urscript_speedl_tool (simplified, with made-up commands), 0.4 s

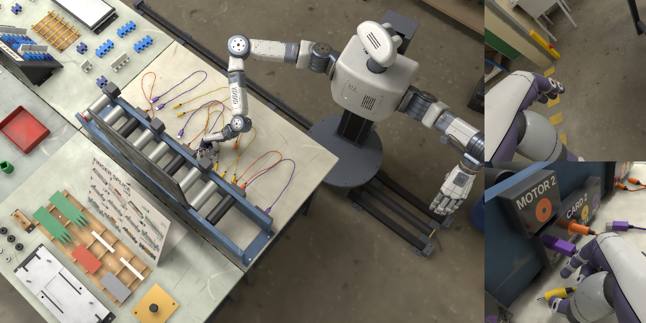R -216 1844 779, -29 72 -63, -91 0 42, 15, tips 15 26 125, 15 68 126, 7 43 74, -10 40 66, -21 39 60. L 603 1463 476, 0 100 0, 52 0 85, 96, tips 15 12 123, 21 -106 124, 4 -106 125, -13 -107 122, -28 -104 102. Base. Camera 1880, -3 93 38, 100 3 0

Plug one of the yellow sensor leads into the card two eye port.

right: speedl(in_tool([-0.018, 0.000, 0.042, 0.00, 0.00, 0.00]), a=5)
right: rq_move(215)
right: set_thumb([0.000, 0.000, 0.000])
right: set_index([0.000, 0.000, 0.000])
right: set_middle([0.000, 0.000, 0.000])
right: set_ring([0.000, 0.000, 0.000])
right: set_little([0.000, 0.000, 0.000])
left: speedl(in_tool([0.000, 0.000, 0.000, 0.00, 0.00, 0.00]), a=5)
left: rq_move(0)
left: set_thumb([0.000, 0.000, 0.000])
left: set_index([0.000, 0.000, 0.000])
left: set_middle([0.000, 0.000, 0.000])
left: set_ring([0.000, 0.000, 0.000])
left: set_little([0.000, 0.000, 0.000])
set_base([0.000, 0.000, 0.000])
